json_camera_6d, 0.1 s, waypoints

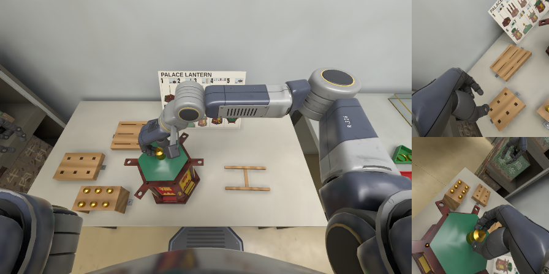R -148 45 518, 0 54 84, -100 -4 3, 20, tips 16 30 124, 24 65 125, 6 64 125, -10 41 58, -21 40 53. L -560 19 480, -1 54 84, -26 81 -52, 11, tips 15 -28 125, 15 -66 126, 6 -43 74, -10 -40 66, -21 -39 60. Base. Head 0 57. Camera 749, 0 -54 -84
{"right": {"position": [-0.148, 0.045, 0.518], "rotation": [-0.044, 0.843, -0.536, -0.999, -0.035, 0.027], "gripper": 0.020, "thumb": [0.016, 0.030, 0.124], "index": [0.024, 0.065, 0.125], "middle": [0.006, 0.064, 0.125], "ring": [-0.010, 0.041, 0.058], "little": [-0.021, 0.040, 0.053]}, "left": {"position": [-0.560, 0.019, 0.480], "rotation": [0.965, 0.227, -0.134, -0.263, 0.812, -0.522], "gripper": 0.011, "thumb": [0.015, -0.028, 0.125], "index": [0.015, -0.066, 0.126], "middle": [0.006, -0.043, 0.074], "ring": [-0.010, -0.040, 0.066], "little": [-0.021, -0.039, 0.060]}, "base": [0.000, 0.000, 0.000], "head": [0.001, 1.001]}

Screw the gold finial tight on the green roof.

{"right": {"position": [-0.148, 0.045, 0.518], "rotation": [-0.695, 0.604, -0.389, -0.719, -0.584, 0.377], "gripper": 0.005, "thumb": [0.017, 0.046, 0.119], "index": [0.023, 0.058, 0.123], "middle": [0.005, 0.056, 0.122], "ring": [-0.011, 0.043, 0.056], "little": [-0.021, 0.041, 0.051]}, "left": {"position": [-0.560, 0.019, 0.480], "rotation": [0.964, 0.227, -0.141, -0.267, 0.812, -0.519], "gripper": 0.011, "thumb": [0.015, -0.028, 0.125], "index": [0.015, -0.066, 0.126], "middle": [0.006, -0.043, 0.073], "ring": [-0.010, -0.040, 0.066], "little": [-0.021, -0.039, 0.059]}, "base": [0.000, 0.000, 0.000], "head": [0.003, 0.998]}
